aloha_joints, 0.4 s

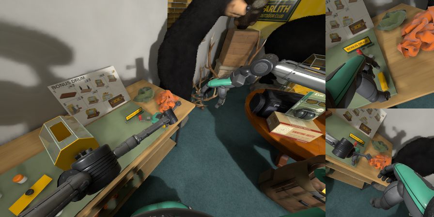R joints 75 85 -69 117 90 -58 2, 452 -296 289, 0 1 -100, 86 50 0, 57, tips 15 10 125, 21 83 125, 4 83 125, -13 83 121, -27 86 109. L joints 50 -11 -66 50 -1 -78 109, 566 -87 40, 18 -19 -96, -73 -69 0, 46, tips 15 -5 124, 15 -88 126, 6 -44 74, -10 -40 66, -21 -39 59. Torso joints 340. Base. Head -9 40. Camera 101 -14 603, 72 -12 -68, -16 -99 1
[0.875, -0.186, -1.147, 0.868, -0.011, -1.353, 1.906, 0.48, 0.015, -0.005, 0.124, 0.015, -0.088, 0.126, 0.006, -0.044, 0.074, -0.010, -0.040, 0.066, -0.021, -0.039, 0.059, 1.313, 1.480, -1.200, 2.041, 1.566, -1.004, 0.035, 0.60, 0.015, 0.010, 0.125, 0.021, 0.083, 0.125, 0.004, 0.083, 0.125, -0.013, 0.083, 0.121, -0.027, 0.086, 0.109, 0.340, 0.000, 0.000, 0.000, -0.164, 0.705]

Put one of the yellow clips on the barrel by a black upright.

[0.884, -0.192, -1.182, 0.826, 0.013, -1.317, 1.930, 0.47, 0.015, -0.007, 0.124, 0.015, -0.088, 0.125, 0.006, -0.044, 0.075, -0.010, -0.040, 0.066, -0.022, -0.039, 0.060, 1.312, 1.480, -1.200, 2.040, 1.566, -1.003, 0.035, 0.59, 0.015, 0.011, 0.124, 0.021, 0.083, 0.125, 0.004, 0.082, 0.126, -0.013, 0.083, 0.121, -0.028, 0.085, 0.109, 0.340, 0.000, 0.000, 0.000, -0.162, 0.705]
